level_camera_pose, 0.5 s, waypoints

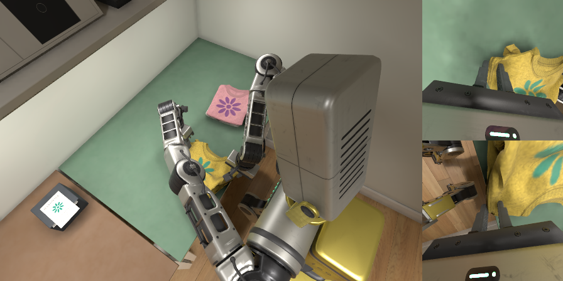R 82 797 324, -15 98 9, -82 -17 55, 21. L -123 798 455, 20 97 -13, 81 -24 -53, 18. Base. Camera 1595, -2 86 51, 100 2 0
R521699331485598509418483555021 L469700364520597487581476447018 B500500500

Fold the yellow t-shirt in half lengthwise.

R520700332484598511418481554009 L470700363521597486581474447009
